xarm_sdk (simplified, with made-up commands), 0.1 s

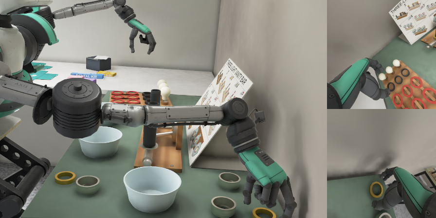R 771 -262 30, 0 -1 -100, 74 -68 1, 71, tips 15 4 124, 24 90 126, 6 90 125, -10 40 66, -21 39 60. L 422 606 227, 0 0 -100, -100 6 0, 55, tips 15 -11 124, 23 -82 125, 7 -81 125, -10 -40 66, -21 -39 59. Base. Camera 534 -945 457, 0 95 -30, 100 2 6
right.set_servo_cartesian([771.2, -262.2, 30.0, 179.6, 0.3, 47.3])
right.set_gripper_position(631)
right.move_thumb(15.0, 3.8, 124.4)
right.move_index(23.8, 90.1, 125.6)
right.move_middle(6.0, 90.1, 125.3)
right.move_ring(-9.9, 39.9, 66.1)
right.move_little(-21.4, 39.2, 60.0)
left.set_servo_cartesian([422.3, 605.9, 227.3, 179.8, -0.1, -93.5])
left.set_gripper_position(490)
left.move_thumb(15.3, -11.5, 124.4)
left.move_index(23.4, -82.1, 125.5)
left.move_middle(6.5, -81.5, 125.1)
left.move_ring(-9.6, -39.9, 66.0)
left.move_little(-21.1, -38.8, 59.3)
base.move(0.0, 0.0, 0.0)

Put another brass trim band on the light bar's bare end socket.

right.set_servo_cartesian([771.3, -262.3, 17.6, 179.4, 0.2, 47.4])
right.set_gripper_position(632)
right.move_thumb(15.1, 2.9, 124.3)
right.move_index(23.7, 90.2, 125.6)
right.move_middle(6.0, 89.9, 125.3)
right.move_ring(-10.2, 40.6, 65.8)
right.move_little(-21.2, 39.2, 60.1)
left.set_servo_cartesian([422.1, 606.1, 227.3, 179.9, -0.1, -93.5])
left.set_gripper_position(492)
left.move_thumb(15.2, -11.0, 124.4)
left.move_index(23.4, -82.0, 125.5)
left.move_middle(6.5, -81.6, 125.1)
left.move_ring(-9.8, -40.3, 65.5)
left.move_little(-21.2, -38.9, 58.7)
base.move(-0.1, -0.2, 0.0)
